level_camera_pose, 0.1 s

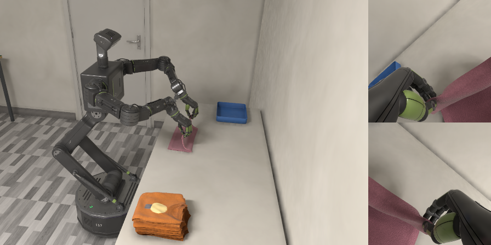R 39 939 1616, 0 100 0, 99 0 -17, 0, tips 16 42 122, 21 58 126, 4 56 125, -13 52 122, -28 54 109. L 84 941 1846, 0 100 0, -98 0 17, 1, tips 15 -40 123, 21 -57 126, 4 -56 125, -12 -51 121, -28 -52 109. Base. Camera 1827, 2 47 88, 100 -4 0
R510735654500600500599500483000t500500500i500500500m500500500r500500500l500500500 L521735711500600500402500517001t500500500i500500500m500500500r500500500l500500500 B500500500

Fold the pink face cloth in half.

R507736654506600499598494483000t501512495i499490497m500498499 L519737712505600499402506517000t502486495i499512496m500505498
